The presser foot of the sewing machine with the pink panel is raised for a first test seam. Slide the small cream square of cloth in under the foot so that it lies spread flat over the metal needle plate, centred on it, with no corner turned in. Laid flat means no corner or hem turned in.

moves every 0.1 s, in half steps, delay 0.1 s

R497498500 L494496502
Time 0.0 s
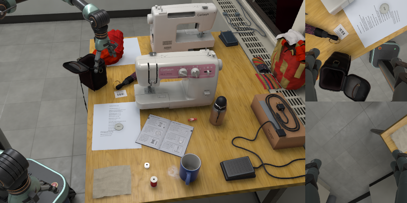C545 R415704338500600500546500589126t500425646i512574647m488574647e348670373 L443714530500600500454500411126t500575645i512426647m488426647e382639579

L493496501
L493498498497498500500
L494500489494496499500
L492500481490494500500
L492500471484490500500
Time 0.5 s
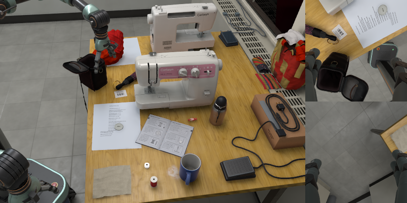C545 R416704338500600500546500589126t500425646i512574647m488574647e348670373 L443714528500600497456497410126t500575645i512426647m488426647e381640579

L491500464482488500500
L492500455477486501500
L491498445473482502500
L493496438468478503500
L494492430464474504500
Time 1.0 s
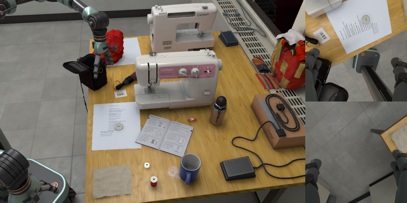C545 R416704338500600500546500589126t500425646i512574647m488574647e348670373 L442715516500597478468479408126t500575645i512426647m488426647e381643579

L496486423458472506500
L497478420458470509500
L498470416453466512500
L502462411449462516500
L506454415446460519500
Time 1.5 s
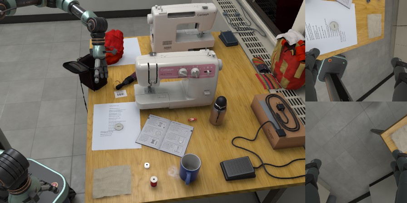C545 R416704338500600500546500589126t500425646i512574647m488574647e348670373 L443710494504582443496443418126t500575645i512426647m488426647e379651578

L511444416441458522500
L515434420439456529500
L520426427437454533500
L526418434434454539500
L532416448429454543500
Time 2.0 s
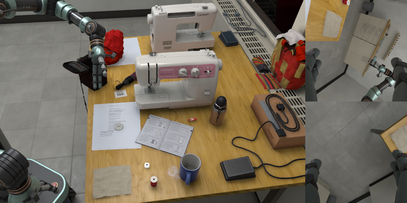C545 R416704338500600500546500589126t500425646i512574647m488574647e348670373 L448693473518545412540415465126t500575645i512426647m488426647e377661576

L541412461426454548500
L545416476423456555500
L549422491423458560500
L553430505419458566500
L556444518416462568500
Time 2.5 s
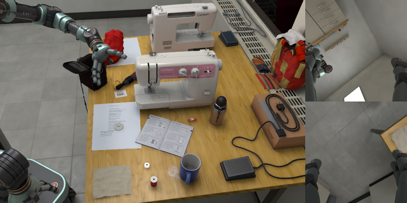C545 R416704338500600500546500589126t500425646i512574647m488574647e348670373 L462671466545497411576449540126t500575645i512426647m488426647e374675569

L557462528412464572500
L558482536408466578500
L550504536411470581500
L542528535409472582500
L531548529409474585500
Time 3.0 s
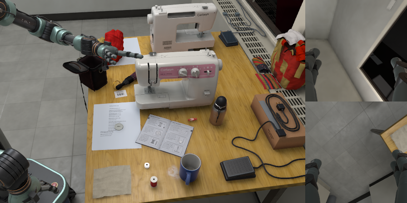C545 R416704338500600500546500589126t500425646i512574647m488574647e348670373 L478666474579481442559549565126t500575645i512426647m488426647e370689558

R494498499 L518566516409478585500
L504584499409480590500
L489592480413482589500
L471598462417484591500
L458594449432484587500
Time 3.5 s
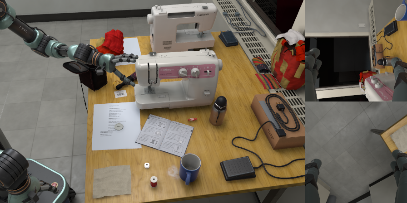C545 R415704338500600500546500589126t500425646i512574647m488574647e348670373 L481687475592515463484599501126t500575645i512426647m488426647e366700544

L454584450451486579500
L466570474487486560500
L494552521532484533500
L523528566569486508500
L535506593584486498500
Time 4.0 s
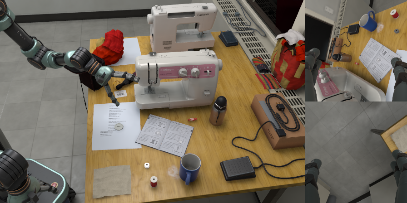C545 R415704338500600500546500589126t500425646i512574647m488574647e348670373 L475707471580554475441579482126t500575645i512426647m488426647e366706528

L532490603585486500500
L522478603583484504500
L512466604583482507500
L501458600579480511500
L492452597575478516500
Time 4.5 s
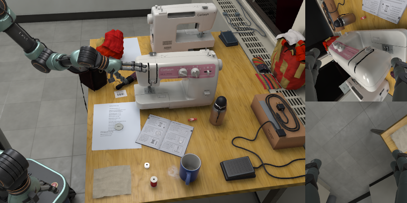C545 R415704338500600500546500589126t500425646i512574647m488574647e348670373 L481704498577557528437570532126t500575645i512426647m488426647e373704520

L480448586569476521500
L474446576565474529500
L472452554557474538500
L481470518544482547500
L497496477527496555500
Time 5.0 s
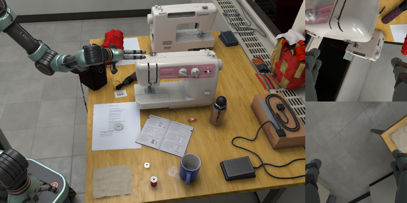C545 R415703338500600500546500589126t500425646i512574647m488574647e348670373 L476692518553546571415526546126t500575645i512426647m488426647e381701511

L512516441511510558500
L517526419499520555500
L517526404491526552500
L513520396485530545500
L512514382480532539500
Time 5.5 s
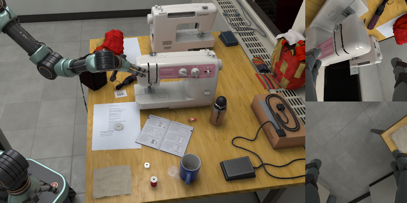C545 R415704338500600500546500589126t500425646i512574647m488574647e348670373 L479697499536565567421482559126t500575645i512426647m488426647e391691494

L506508371477532532500
L500500358473532527500
L492492354471530524500
L484486358471528521500
L476480367474528519500
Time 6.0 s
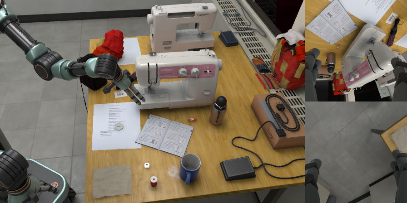C545 R415704338500600500546500589126t500425646i512574647m488574647e348670373 L480699463531586541447480582126t500575645i512426647m488426647e396678477

L470474372474528516500
L466472383476524515500
L464470390479522515500
L463470404482522512500
L463470417485520510500
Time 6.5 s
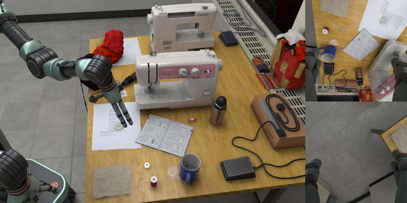C545 R415704338500600500546500589126t500425646i512574647m488574647e348670373 L472693430524596517469491595126t500575645i512426647m488426647e396665465

L463472427486518509500
L465474438489514509500
L468478451491512508500
L471480459492510506500
L477486469494508505500
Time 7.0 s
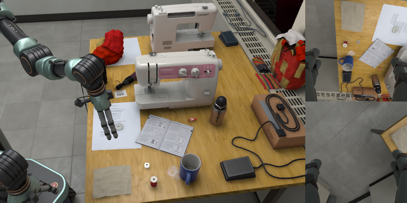C545 R415704338500600500546500589126t500425646i512574647m488574647e348670373 L464687412518598504483499599126t500575645i512426647m488426647e395657458

L482488478495506504500
L488492489497504503500
L493494498
hold
hold
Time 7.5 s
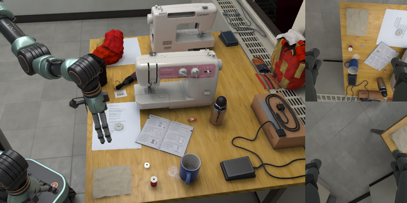C545 R415704338500600500546500589126t500425646i512574647m488574647e348670373 L461685407515599500487502599126t500575645i512426647m488426647e394654456

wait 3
L497498505
L495498507
hold
L495498504
hold
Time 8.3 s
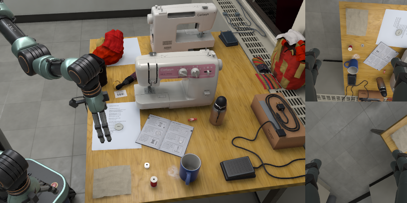C545 R415704338500600500546500589126t500425646i512574647m488574647e348670373 L460684407515599500487502599126t500575645i512426647m488426647e394655456

hold
R497500503
R497504503e503500497 L497504503e503502500
R497512503e503508497 L497512503e503510500
R498520501e503516497 L498522504e503520500
R500528503e503524497 L498528504e504526502
R500536503e503534497 L498538504e503534500
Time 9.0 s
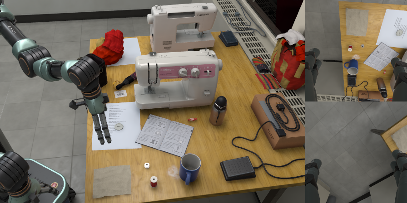C545 R415706338500600500546500589126t500425646i512574647m488574647e348673373 L460687407516599500487502599126t500575645i512426647m488426647e394658456

R497542503e502540499 L497542503e503540500
R497550503e502544499 L497550503e501544502
R497556503e500546500 L497556503e501548502
R497554503e502544499 L497554503e501546502
R497550503e502542499 L497548503e501544502
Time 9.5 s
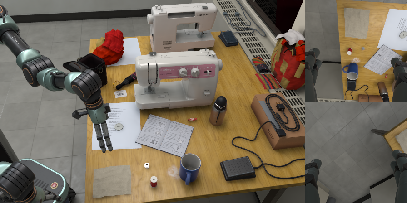C545 R415719338500600500546500589126t500425646i512574647m488574647e348685373 L460700407516599500487502599126t500575645i512426647m488426647e394670456

R498542501e502538499 L498542504e503538500
R498540501e502538499 L498542504e503538500
R497540503e503538497 L497542503e503538500
R498540504e503538497 L497540503e503538500
R498542504e502540499 L497540503e503538500
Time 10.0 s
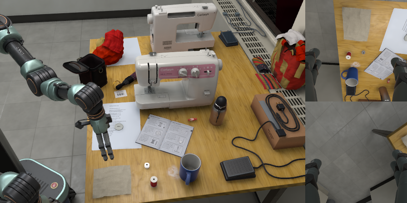C545 R415732337500600500546500589126t500425646i512574647m488574647e347697373 L460713408516599500487502599126t500575645i512426647m488426647e394682456

R498542501e502538499 L498542504e503540500
R497542503e502538499 L498542504e503540500
R498538501e503536497 L497540503e503536500
R497540503e502538499 L497540503e503538500
R497542503e502538499 L497542503e503538500
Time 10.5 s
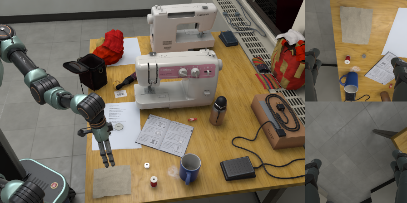C545 R415744338500600500546500589126t500425646i512574647m488574647e347709373 L460724408516599500487502599126t500575645i512426647m488426647e394694456

R497542503e502538499 L497542503e503538500
R498540501e503536497 L497542503e503538500
R498538501e503536497 L497540503e503538500
R498538501e503538497 L497540503e503538500
R497542503e502540499 L500542503e503540500
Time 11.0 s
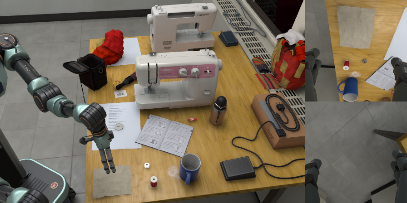C545 R415755338500600500546500589126t500425646i512574647m488574647e347720373 L460736408515599500487502599126t500575645i512426647m488426647e394705456

R497544503e502542499 L498544504e503540500
R500544503e502540499 L498542504e503538500
R500542503e502540499 L497542503e503540500
R497544503e502542499 L497544503e503540500
R497542503e502540499 L498542501e503540500
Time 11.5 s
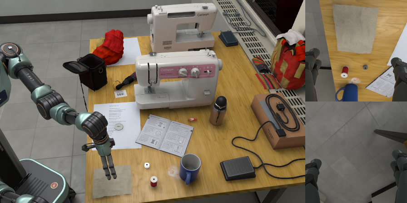C545 R415767338500600500546500589126t500425646i512574647m488574647e348732373 L460748408515599500487502599126t500575645i512426647m488426647e394717456

R498542501e502540499 L498542501e503540500
R498540501e503540497 L497540503e503540500
R497536503e503538497 L497536503e503538500
R497526503e503532497 L497528503e504530499
R498518501e503520497 L497518503e503520500
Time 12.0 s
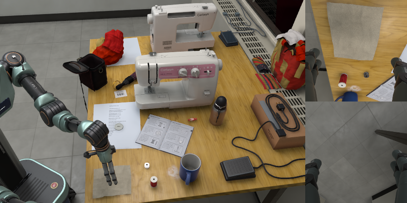C545 R415778338500600500546500589126t500425646i512574647m488574647e348744373 L460759408516599500487502599126t500575645i512426647m488426647e394729456

R498512501 L497512503
hold
R497500503
hold
hold
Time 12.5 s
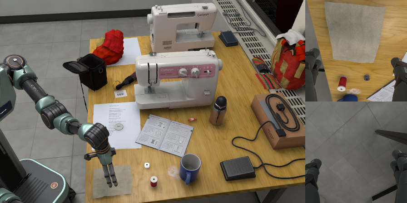C545 R415781338500600500546500589126t500425646i512574647m488574647e348747373 L460762408516599500487502599126t500575645i512426647m488426647e394732456

L500502503t500498500i500502500m500502500
L503504503t500490500i500510500m500510500
L504508505t500488500i500512500m500512500
L505514503500500503500t500489500i500511500m500511500
L505518503t500492500i500511500m500511500
L508518504t500493500i500511500m500511500
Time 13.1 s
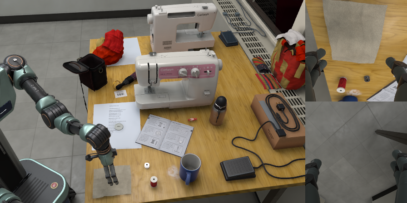C545 R415781338500600500546500589126t500425646i512574647m488574647e348747373 L461764408515599500487501599109t500564646i512438647m488438647e395731457

L508518504500500503500t500494500i500511500m500511500
L508518504t500494500i500510500m500510500
L508518504500500503500t500494500i500504500m500504500
L507520502t500493500i500504500m500504500
L507518502498500501500t500499500i500501500m500501500
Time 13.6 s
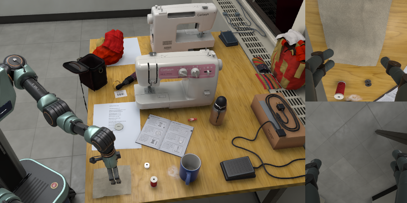C545 R415781338500600500546500589126t500425646i512574647m488574647e348747373 L464769408512599501487501599085t500554646i512452647m488452647e397729458

L505520503498500501500t500496500i500508500m500508500
L505526503t500500499i500501500m500501500
L503528503t500495500
L501528504t500489499i500506499m500506499
L500526503t500497500i500499500m500499500
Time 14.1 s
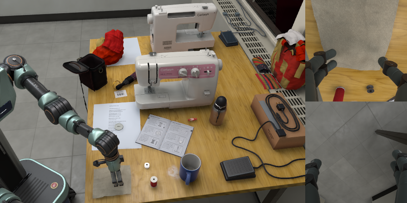C545 R415781338500600500546500589126t500425646i512574647m488574647e348747373 L466776408511599500487501599078t500550646i512455647m488455647e398727459

L498520504t500496500i500504500m500504500
L498512504t500504500i500496500m500496500
hold
L497500503
hold
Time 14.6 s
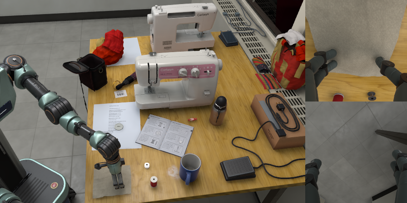C545 R415781338500600500546500589126t500425646i512574647m488574647e348747373 L467781408511599500487501599073t500546646i512456647m488456647e399727459

hold
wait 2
L495496504
L494496505
hold
hold
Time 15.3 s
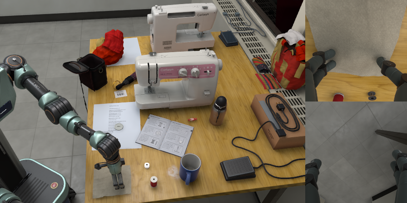C545 R415781338500600500546500589126t500425646i512574647m488574647e348747373 L467781408511599500487501599076t500547645i512454646m488454646e399727459

hold
L495502504
L497506503
L497508503
L498506504
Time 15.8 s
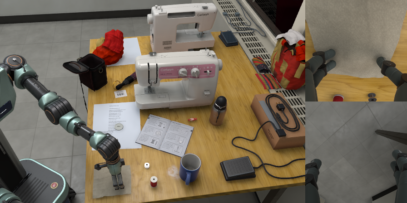C545 R415781338500600500546500589126t500425646i512574647m488574647e348747373 L467782408511599500487501599076t500547645i512454646m488454646e399727459

L497506505
L497508505
L497508505501500502500
hold
Li500499501
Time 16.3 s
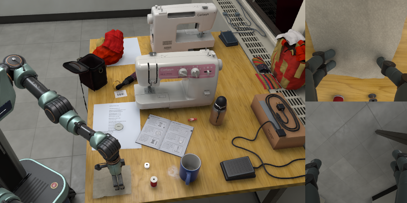C545 R415781338500600500546500589126t500425646i512574647m488574647e348747373 L467782408511599500487502599076t500547645i512454646m488454646e399726459

hold
Lt500495500i500505501m500504500
Lt500488500i500512500m500512500
Lm500512500
Lt500488500i500512500m500512500
Lt500488500i500512500m500512500
L494510505500500500500t500488500i500512500m500512500
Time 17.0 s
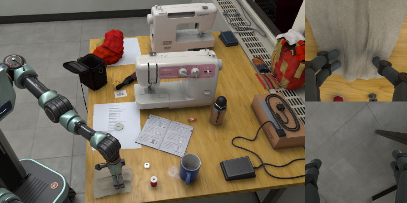C545 R415781338500600500546500589126t500425646i512574647m488574647e348747373 L467782408511599500487502599056t500538645i512463646m488465647e399725459

Lt500488500i500512500m500512500
Lt500488500i500512500m500512500
L495510504t500488500i500511500m500505500
Lt500495500i500510500m500505500
Lt500496500i500504501m500503500
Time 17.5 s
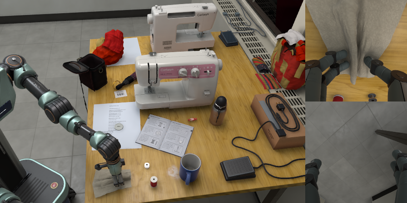C545 R415781338500600500546500589126t500425646i512574647m488574647e348747373 L467782408511599500487502599025t500522645i512478646m488481647e399726459

Lt500497500i500503501
Lt500495499i500502500m500504499
Lt500485495i500510497m500511496
L495510507500500500500t500479490i500516494m500517493
Lt500485493i500512496m500512495
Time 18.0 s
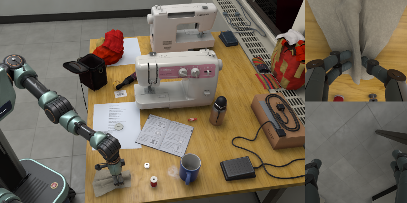C545 R415781338500600500546500589126t500425646i512574647m488574647e348747373 L467782407511599499487502599011t500514644i512484645m488486646e399726459

L497504505500500500500t500495499i500505500m500505499
Lt500499500i500501501m500502500
L495504507500500500500t500502502i500499502m500500501
Lt500502502i500498502
L497504505498500501500t500503502i500497502m500499501
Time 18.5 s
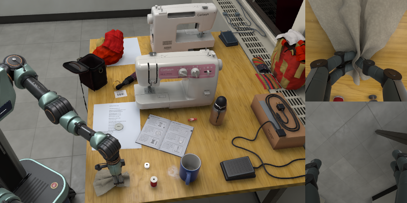C545 R415781338500600500546500589126t500425646i512574647m488574647e348747373 L467783408511599499487503599000t500507642i512491643m488492644e399727459

Lt500503502m500499501
L497506505499500498500
Lt500504502i500496502m500499501
hold
hold
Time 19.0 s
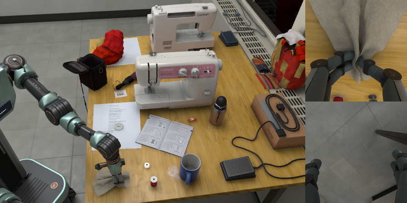C545 R415781338500600500546500589126t500425646i512574647m488574647e348747373 L467783408512599497487504599000t500508643i512491644m488490646e398730460

Lt500500501i500499501m500502499
Lt500496499i500503500m500506498
Lt500491496i500507498m500510496
Lt500490495m500510496
Li500507498
L495504507
L495500507
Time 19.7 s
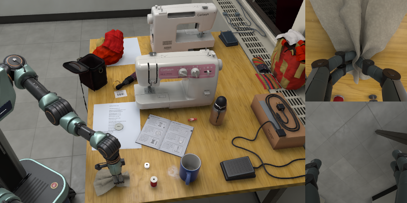C545 R415781338500600500546500589126t500425646i512574647m488574647e348747373 L467783408512599497487504599000t500507643i512492644m488493645e398730460

L497498505
L498492504
L498486504
L500476503t500495498i500503499m500505498
L504464505t500498500i500500501m500502500
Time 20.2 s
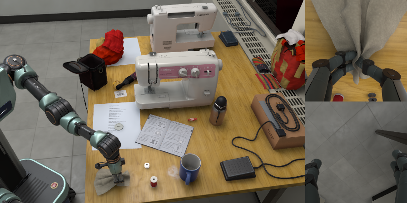C545 R415781338500600500546500589126t500425646i512574647m488574647e348747373 L467781408511599498487504599000t500507643i512493644m488493645e398730460

L504460505i500501500
L504466505m500503499
L501478504t500497499
L498488504m500504499
hold
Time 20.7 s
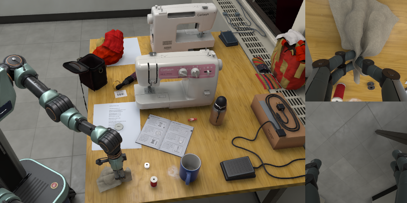C545 R415781338500600500546500589126t500425646i512574647m488574647e348747373 L469774408511599498487504599000t500507644i512492645m488493646e400724460

hold
Li500503500
Li500503499
hold
Lt500496498
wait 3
R498494501 L495496504
R498490501 L495490504
R497482503e502480499 L495482504e503470500
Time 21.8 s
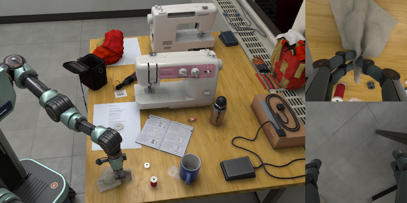C545 R415781338500600500546500589126t500425646i512574647m488574647e348747373 L469773408511599498487504599000t500507644i512492645m488493646e400724460

R497474503e502470499 L495472504e503458500
R497464503e502462499 L495464504e503454500
R497462503e502458499 L494462505e503456500
R500452503e503450497 L497452505e503446500
R500446503e504446499 L497446505e503442500
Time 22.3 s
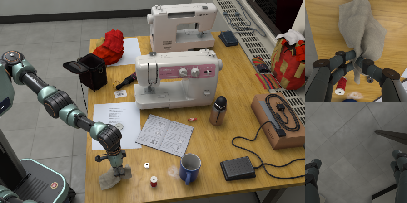C545 R415774338500600500546500589126t500425646i512574647m488574647e348741373 L469766408511599498487504599000t500507644i512492645m488493646e400716460

R497440503e506446498 L495442504e503442500
R498446501e503448497 L495446504e503444500
R498450501e503448497 L495450504e503446500
R498454501e502452499 L494454505e503448500
R498452501e502450499 L495452504e503446500
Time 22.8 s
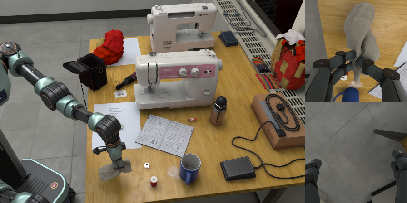C545 R415760338500600500546500589126t500425646i512574647m488574647e348728372 L469753408511599498487504599000t500507644i512492645m488493646e400703460

R497454503e502452499 L495454504e503448500
R497452503e502450499 L495452504e503446500
R497454503e502452499 L494456505e503448500
R498454501e502452499 L494454505e503448500
R498456501e502452499 L495456504e503450500
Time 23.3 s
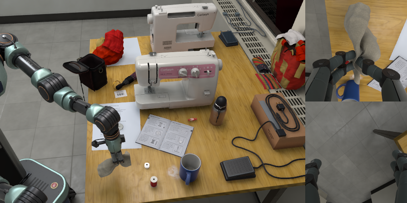C545 R415748338500600500546500589126t500425646i512574647m488574647e348716373 L469741408511599498487504599000t500507644i512492645m488493646e400691460

R498454501e503452497 L495454504e503448500
R497454503e502452499 L495454504e503448500
R497456503e502454499 L494456505e503448500
R497454503e502452499 L494454505e503448500
R498456501e502452499 L494456505e503448500
